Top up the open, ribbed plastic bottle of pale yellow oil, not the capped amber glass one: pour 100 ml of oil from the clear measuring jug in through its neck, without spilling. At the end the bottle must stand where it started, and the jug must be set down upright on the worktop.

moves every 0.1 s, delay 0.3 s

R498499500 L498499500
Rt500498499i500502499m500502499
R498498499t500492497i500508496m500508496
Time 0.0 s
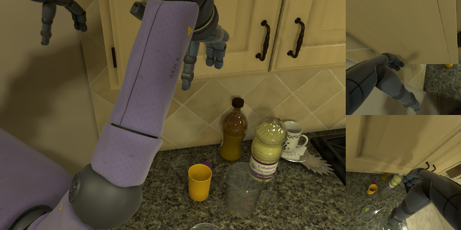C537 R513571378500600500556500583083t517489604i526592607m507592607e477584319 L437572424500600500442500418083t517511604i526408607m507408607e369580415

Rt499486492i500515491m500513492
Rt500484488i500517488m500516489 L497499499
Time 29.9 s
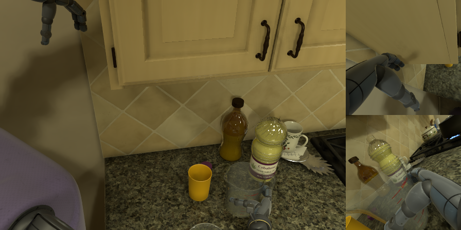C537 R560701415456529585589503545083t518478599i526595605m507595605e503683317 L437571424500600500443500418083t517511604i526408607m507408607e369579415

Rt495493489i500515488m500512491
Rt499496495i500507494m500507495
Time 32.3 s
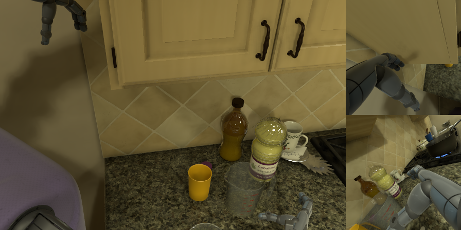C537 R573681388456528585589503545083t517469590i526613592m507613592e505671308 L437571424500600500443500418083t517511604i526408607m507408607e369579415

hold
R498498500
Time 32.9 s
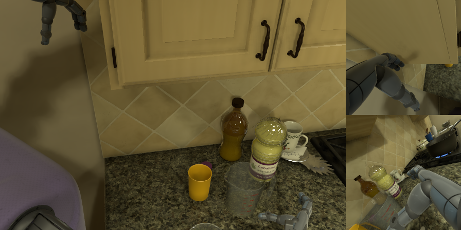C537 R573681388456528585589503545083t517469590i526613592m507613592e505671308 L437571424500600500443500418083t517511604i526408607m507408607e369579415

hold
hold
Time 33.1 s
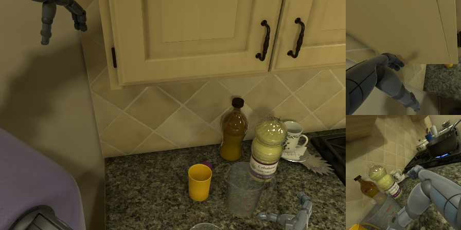C537 R573681388456528585589503545083t517469590i526613592m507613592e505671308 L437571424500600500443500418083t517511604i526408607m507408607e369579415

hold
hold
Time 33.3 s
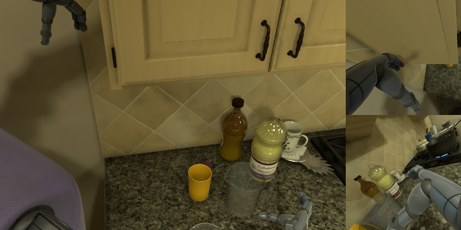C537 R573681388456528585589503545083t517469590i526613592m507613592e505671308 L437571424500600500443500418083t517511604i526408607m507408607e369579415

hold
hold
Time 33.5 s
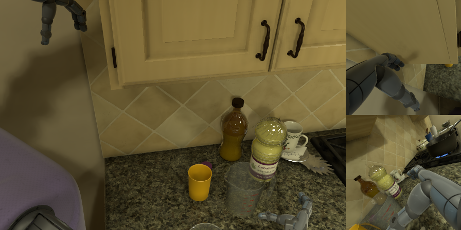C537 R573681388456528585589503545083t517469590i526613592m507613592e505671308 L437571424500600500443500418083t517511604i526408607m507408607e369579415

hold
hold
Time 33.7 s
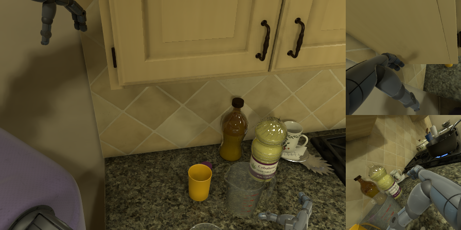C537 R573681388456528585589503545083t517469590i526613592m507613592e505671308 L437571424500600500443500418083t517511604i526408607m507408607e369579415

hold
hold
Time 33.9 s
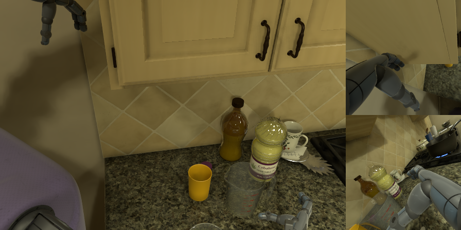C537 R573681388456528585589503545083t517469590i526613592m507613592e505671308 L437571424500600500443500418083t517511604i526408607m507408607e369579415

hold
hold
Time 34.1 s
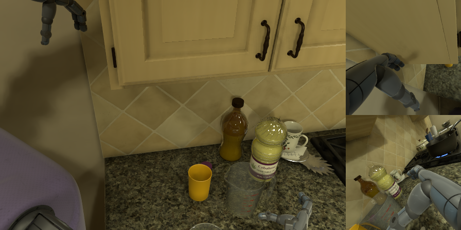C537 R573681388456528585589503545083t517469590i526613592m507613592e505671308 L437571424500600500443500418083t517511604i526408607m507408607e369579415

done
